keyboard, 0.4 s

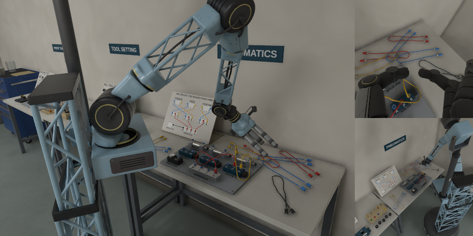R 359 594 1156, 66 74 13, 20 -1 -98, 20, tips 0 -23 158, 30 125 157, 0 21 160, -30 125 157. Camera 795, -2 37 93, 100 6 0

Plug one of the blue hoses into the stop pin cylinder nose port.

> d37 f1 s29 k1 q16 j2
